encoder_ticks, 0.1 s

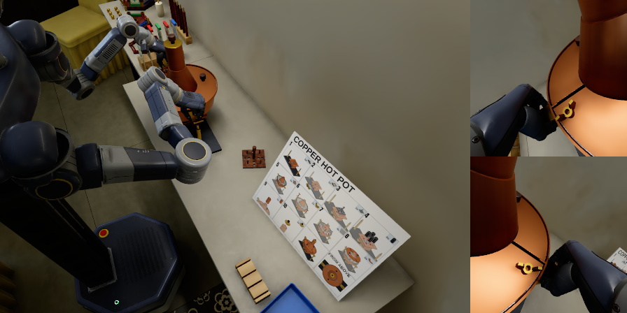R joints 1 73 -83 92 35 -95 85, 474 79 964, 1 -1 -100, 100 0 1, 8, tips 16 30 124, 16 60 124, 7 45 63, -10 42 56, -22 42 51. L joints 77 43 -54 103 45 -85 -5, 475 399 962, 2 0 -100, -100 0 -2, 8, tips 15 -29 124, 16 -59 124, 7 -45 63, -10 -43 56, -22 -41 51. Torso joints 600. Base. Camera 287 -706 1741, 25 57 -79, 91 -41 -1
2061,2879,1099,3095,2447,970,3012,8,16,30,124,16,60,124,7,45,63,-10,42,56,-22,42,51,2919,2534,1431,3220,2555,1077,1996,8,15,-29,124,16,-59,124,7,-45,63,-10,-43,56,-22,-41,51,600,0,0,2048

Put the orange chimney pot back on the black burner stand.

2064,2868,1088,3097,2434,979,3018,0,18,49,118,18,43,118,7,45,62,-10,42,56,-22,42,51,2927,2521,1421,3220,2546,1087,1988,0,17,-48,118,19,-42,118,7,-45,63,-10,-43,56,-21,-41,51,601,0,0,2048
